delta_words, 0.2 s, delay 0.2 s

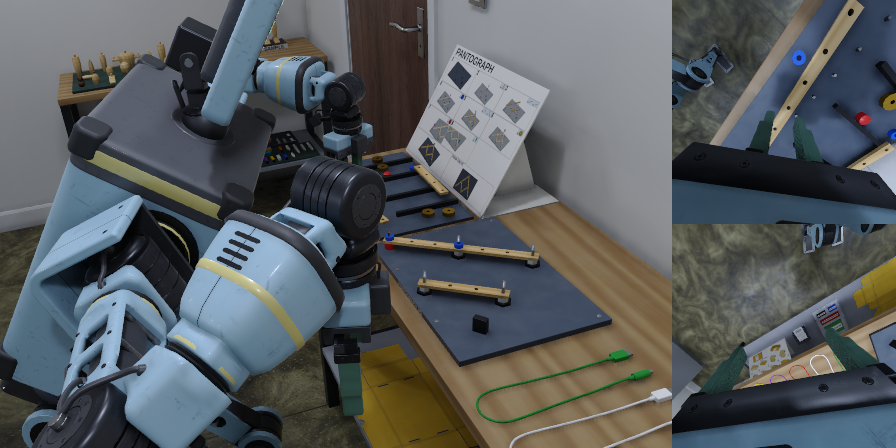R -21 513 613, 0 100 -1, 3 1 100, 110. L -18 690 1474, 0 100 0, 73 0 68, 28. Base. Camera 744, -4 48 88, 100 8 0

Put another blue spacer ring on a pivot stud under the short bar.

R right 0 L left 11 up 5 away 12 ccw 15 B500500500
